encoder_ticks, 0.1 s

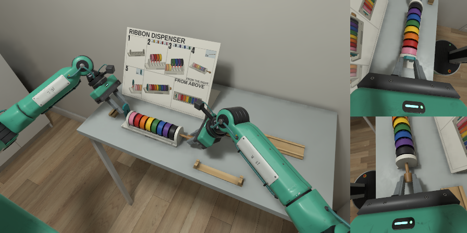R joints 57 34 -65 96 -92 65 -40, 597 -39 41, 1 64 -77, 100 0 1, 21. L joints 44 47 -34 97 -88 89 -55, 596 254 90, 0 -59 -80, -100 0 0, 29. Torso joints 631. Base. Camera 150 -261 695, 58 37 -73, 45 -89 -9
2700,2438,1311,3143,999,2789,1591,21,2544,2585,1656,3148,1047,3057,1418,29,631,0,0,2048

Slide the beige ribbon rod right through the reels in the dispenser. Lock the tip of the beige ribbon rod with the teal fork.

2704,2440,1308,3143,998,2796,1594,10,2544,2585,1656,3148,1047,3057,1417,20,631,0,0,2048
